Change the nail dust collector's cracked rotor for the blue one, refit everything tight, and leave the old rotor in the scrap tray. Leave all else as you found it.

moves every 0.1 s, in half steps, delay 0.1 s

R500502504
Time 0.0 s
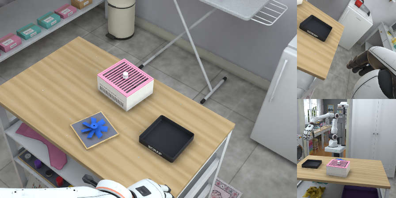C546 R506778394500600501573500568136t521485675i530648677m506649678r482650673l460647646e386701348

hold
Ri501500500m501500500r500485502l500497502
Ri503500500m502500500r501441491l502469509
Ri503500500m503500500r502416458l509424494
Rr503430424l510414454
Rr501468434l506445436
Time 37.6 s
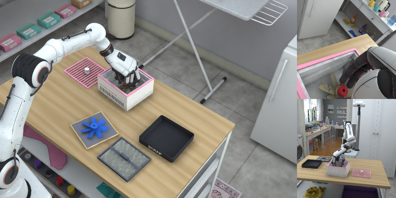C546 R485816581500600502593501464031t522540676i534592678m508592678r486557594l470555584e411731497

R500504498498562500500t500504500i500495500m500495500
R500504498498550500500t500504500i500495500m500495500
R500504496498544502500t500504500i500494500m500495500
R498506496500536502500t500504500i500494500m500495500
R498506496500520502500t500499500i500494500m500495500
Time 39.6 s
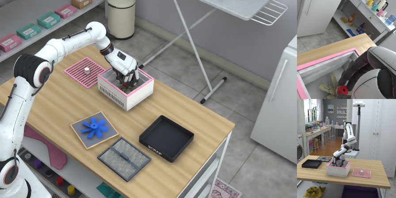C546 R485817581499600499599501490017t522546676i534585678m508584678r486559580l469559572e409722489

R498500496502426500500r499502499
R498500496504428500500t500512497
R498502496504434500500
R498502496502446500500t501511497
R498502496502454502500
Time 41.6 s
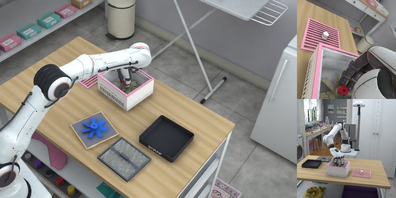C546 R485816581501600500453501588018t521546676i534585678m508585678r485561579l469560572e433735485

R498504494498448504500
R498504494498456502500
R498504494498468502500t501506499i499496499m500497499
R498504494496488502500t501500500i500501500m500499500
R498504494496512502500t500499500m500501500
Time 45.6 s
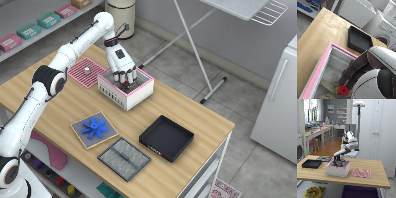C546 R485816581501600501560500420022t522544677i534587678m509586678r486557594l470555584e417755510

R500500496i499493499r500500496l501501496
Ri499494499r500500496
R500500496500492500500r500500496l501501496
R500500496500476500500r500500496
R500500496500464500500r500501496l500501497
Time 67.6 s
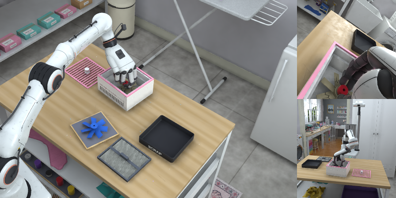C546 R485816581499600500574500433019t521546677i533587678m509585678r486558584l470558576e414742505

R500500498502438500500t501513497r500501497l500501497
R500498496502430500500m500495498
R500498498502428500500r499502498
R500498498502428498500
R500498498502426498500
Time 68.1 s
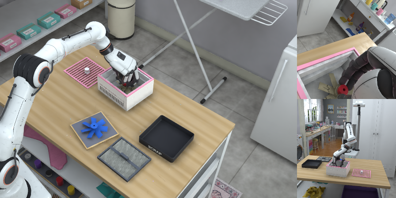C546 R485816581499600499599501488018t521547677i534587678m509586678r486559580l469559573e408723489

R500498498502426500500i499495498r500502499
R500498498502426500500
R500498498504432500500
R500498498504444500500
R500498498502454500500
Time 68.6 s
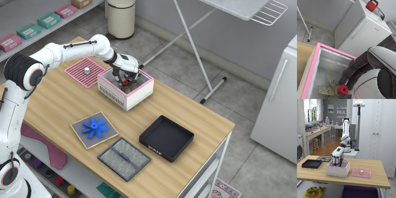C546 R485816581500600499585501553018t521547677i534587678m509586678r486561580l469559573e409715477

R500498498502458502500
R500500498502458502500
R498500498502460502500
R498500498502462502500
R498500498502460502500
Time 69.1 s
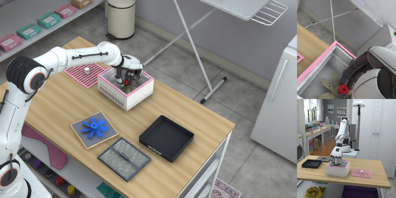C546 R485816581500600498557501582018t520547677i534587678m509586678r486561580l469559573e413715475

R498500498502458502500
R498500498502456502500
R498500498502454502500
R498500498502448502500
R498502498500442502500
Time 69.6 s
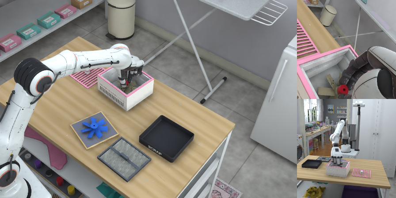C546 R485816581500600499523501597018t520547677i534587678m509586678r486561580l469559573e418717475

R498502496500436502500
R498502496500430502500
R498502496500426504500
R498502496498428504500t503511496m499493497
R498502496498436504500
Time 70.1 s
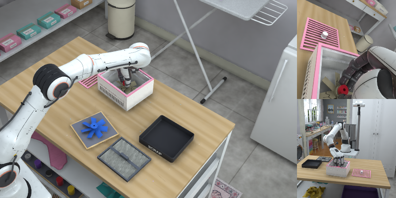C546 R486816581501600500454500589018t520547677i534587677m509586678r486561580l469559573e433734485

R496502496498448504500
R496502496498456502500
R496502496496468502500t502507499i500498500m500497499
Rt500501500i500500501m501500500
R496502494498510502500t500499500i500501500m500501500
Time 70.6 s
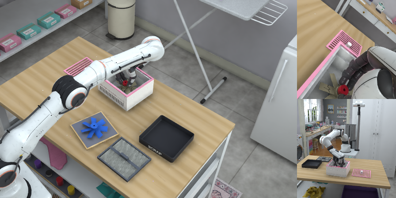C546 R486816581501600500421500562019t521546676i534587678m508585678r486561580l469559573e440752493

R496502494500530502500t500499500i500502500m500502500
R498502494500542500500t500498500i500503500m500502500
R500500496500548500500i500504500m500503500
R500500498502560500500t501498500i500502500m500503500
R500500498502570498500i500500499
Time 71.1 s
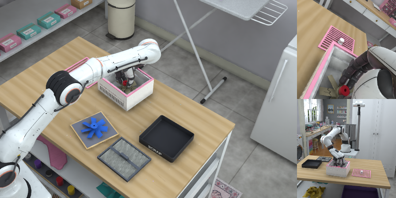C546 R485816581499600499446501584025t520543677i534591678m508590678r486561580l469559573e433735485

R498498496502574496500t501498500i500499500m500502500r500500504l501498505
R498496496502574496500i500501500r500499506l500498504
R498496496504570496500r500495507l501496505
R498498498504564496500r500497507l501499506
R500498498502558496500r500500505l501499505
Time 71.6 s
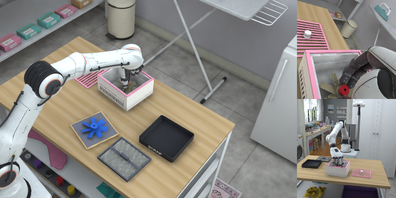C546 R485816581498600499510501600029t521541677i534591678m508592678r486558586l469555578e420719476

R498498498500550496500r500501505l500501504
R498498498500544498500r500500503l500500503
R498500500502542498500
R500498498502542496500r500499502
R498498498500542496500
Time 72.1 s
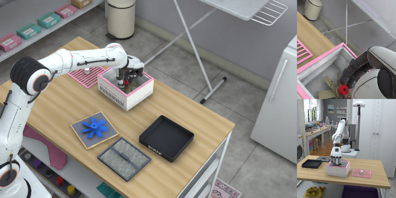C546 R485816581498600500549501587029t521541677i534592678m508592678r486558593l469556584e414715474

R498498500500540498500
R498500500500542498500
R498500498500544498500
R498498498500546498500
R498498500500552498500
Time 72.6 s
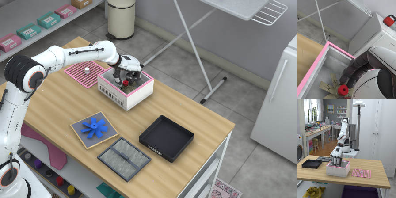C546 R485816581498600500582501558029t521541677i534592678m508592678r486557594l469556584e409715477

R498500500500562498500
R498502500500570498500
R498502500498574498500
R498502500498574498500
R498502500498574498500
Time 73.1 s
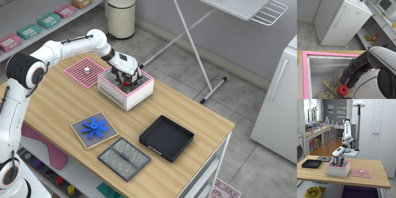C546 R485816581499600501600501498029t521541677i534592678m508592678r486557594l469556584e408722489

R500502498498572498500
R498502498500570500500
R498504498500564500500t500504500i500497500m501495500
R500504498498554500500t500505500
R500504498498544502500i500496500m500495500
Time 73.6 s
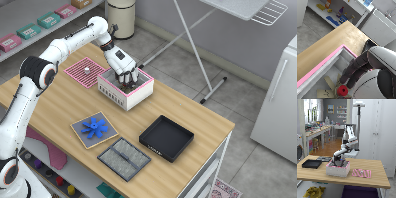C546 R485816581500600501581501442028t521542677i534591678m509591678r486557594l469556584e412737502

R502502496500540502500t500501500i500496500m500495500
R502504494500528500500t501499500m500499500
R500504496498512500500i500496501
Rt501505499i499500500m500498499r500500499
Rt501510498i499498499m500495498r500501496l501500497
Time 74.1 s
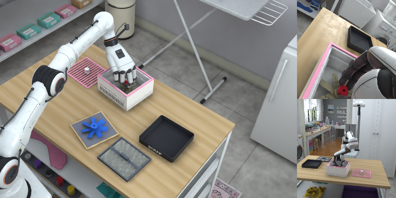C546 R485816581500600500560500420022t521544677i534586678m509587678r486557594l469556584e417755511

Rt501511497i499497498m499494498r500500496l501501496
Rt501509498r500500496
R500502494r500500496l501501496
Rm500495498r500500496
Rt500510497i499496499r500501496l501501497
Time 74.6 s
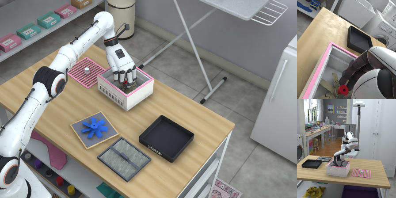C546 R485816581500600500560500420019t521546677i533586678m508585678r486557589l470557580e417756511

Rt500511497m500495498r499501496l500501497
Rt500513497i499495499m500494498r499501496l500501497
Rr499501496l500501497
R500500494500496500500r500501497l500501497
R500500494500478500500r500502497
